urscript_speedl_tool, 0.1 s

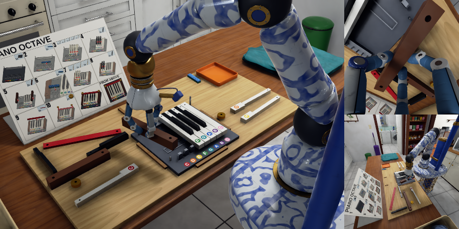R -82 640 805, 1 100 0, -61 1 -79, 25, tips 0 -25 146, 15 11 145, -15 11 145. Base. Camera 765, -1 59 81, 100 2 0

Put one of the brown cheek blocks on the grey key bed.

speedl(in_tool([-0.034, -0.072, 0.030, 0.00, -0.01, 0.59]), a=5)
rq_move(236)
set_thumb([0.000, 0.000, 0.000])
set_index([0.000, 0.000, 0.000])
set_middle([0.000, 0.000, 0.000])
set_base([0.000, 0.000, 0.00])
